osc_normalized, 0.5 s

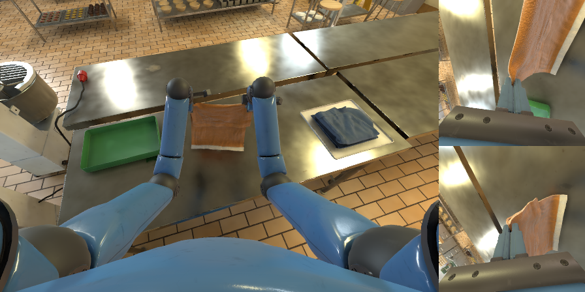R 684 -131 288, 54 3 -84, -84 -1 -54, 5. L 683 132 286, 55 0 -84, -84 -1 -55, 5. Base. Head 0 57. Camera 101 0 855, 54 0 -84, 0 -100 0

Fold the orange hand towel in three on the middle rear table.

[0.290, -0.001, -0.378, 0.001, 0.023, -0.003, 1.00, 0.288, 0.000, -0.379, 0.004, 0.027, -0.005, 1.00, 0.000, 0.000, 0.000, 0.000, 0.000]
